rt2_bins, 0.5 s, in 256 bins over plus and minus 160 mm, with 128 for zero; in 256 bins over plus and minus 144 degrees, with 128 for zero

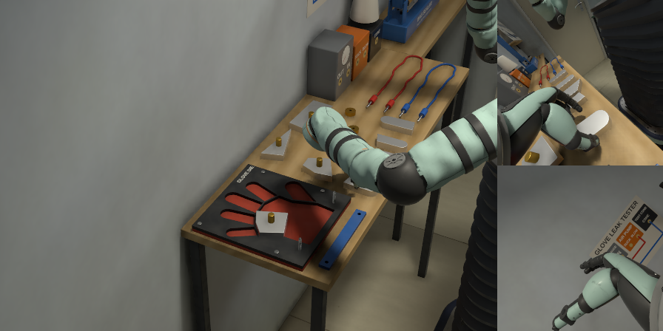R 480 -73 482, 59 79 17, 81 -59 -5, 81, tips 13 -10 103, 18 89 104, 3 89 105. L 411 172 36, -23 1 -97, 4 100 0, 32, tips 13 -9 104, 13 -69 105, 6 -37 62. Base. Camera -44 1471 1096, 40 -69 -60, -87 -49 -2

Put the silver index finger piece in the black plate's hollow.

0 128 128 128 128 128 128 0 128 128 128 128 128 128 128 128 128 128 128 118 128 128 128 154 128 128 128 128 128 128 128 128 128 128 128 128
